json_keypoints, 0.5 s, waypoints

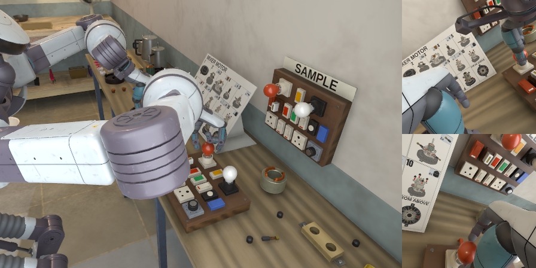R 718 -192 116, -1 0 -100, 89 -45 -1, 31, tips 21 22 153, 22 93 154, 9 54 92. L 587 16 171, 0 0 -100, -100 -1 0, 31, tips 21 -23 153, 21 -93 155, 9 -55 93. Camera 314 -902 686, 39 74 -54, 90 -44 4
{"right": {"points": [719.4, -192.0, 236.4, 694.8, -180.6, 116.7, 740.7, -203.6, 116.1], "thumb": [21.4, 22.1, 153.1], "index": [21.7, 93.4, 154.5], "middle": [8.8, 54.2, 92.2]}, "left": {"points": [587.0, 16.3, 291.0, 561.9, 16.2, 170.9, 612.4, 16.6, 171.0], "thumb": [21.2, -22.9, 153.2], "index": [21.5, -93.0, 155.1], "middle": [8.8, -54.8, 93.1]}}

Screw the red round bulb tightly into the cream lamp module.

{"right": {"points": [717.9, -194.1, 237.5, 693.8, -203.4, 117.5, 740.9, -182.6, 117.5], "thumb": [21.6, 22.2, 153.2], "index": [21.8, 93.2, 154.5], "middle": [8.8, 54.6, 92.8]}, "left": {"points": [586.9, 16.6, 291.2, 561.5, 16.7, 171.1, 612.6, 17.1, 171.2], "thumb": [21.0, -22.3, 153.1], "index": [21.2, -93.1, 155.0], "middle": [8.8, -54.8, 93.2]}}
